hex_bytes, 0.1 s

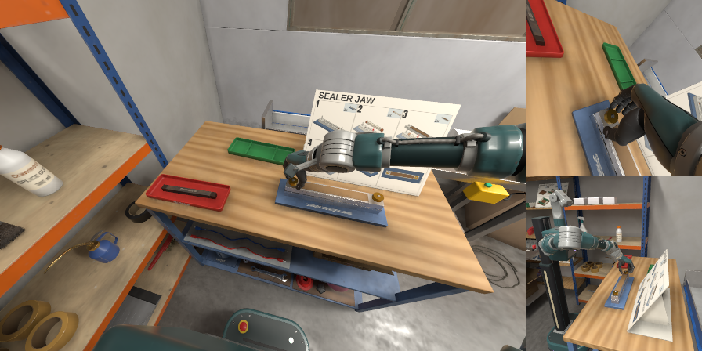R 97 435 363, 0 100 0, -43 0 90, 38, tips 15 20 124, 21 73 125, 4 73 125, -12 73 122, -27 75 110. Base. Camera 517, 0 75 66, 100 0 0

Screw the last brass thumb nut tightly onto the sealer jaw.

7FE7FC8038008008009BB800800800800800800800800800800800800800800800800800800
